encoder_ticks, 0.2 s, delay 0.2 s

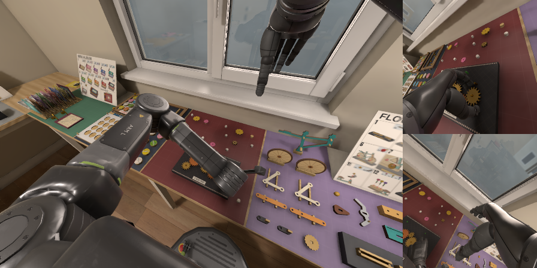R joints 116 9 -65 93 75 -113 77, 436 28 432, 0 0 -100, 100 0 0, 96, tips 15 -12 123, 21 106 124, 4 106 125, -13 107 122, -28 104 102. L joints 87 20 -111 123 47 -104 140, 371 78 33, 0 0 -100, -85 -53 0, 50, tips 15 -13 124, 24 -79 126, 6 -77 125, -10 -41 60, -21 -40 54. Torso joints 250. Camera 107 34 575, 61 29 -74, 40 -92 -3
3366,2154,1310,3110,2897,767,2929,96,15,-12,123,21,106,124,4,106,125,-13,107,122,-28,104,102,3033,2273,786,3452,2580,868,3643,50,15,-13,124,24,-79,126,6,-77,125,-10,-41,60,-21,-40,54,250

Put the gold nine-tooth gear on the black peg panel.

3366,2154,1310,3110,2897,767,2929,96,15,-12,123,21,106,124,4,106,125,-13,107,122,-28,104,102,3056,2279,814,3471,2613,850,3635,51,15,-13,124,23,-80,126,6,-79,125,-10,-39,63,-22,-39,58,249
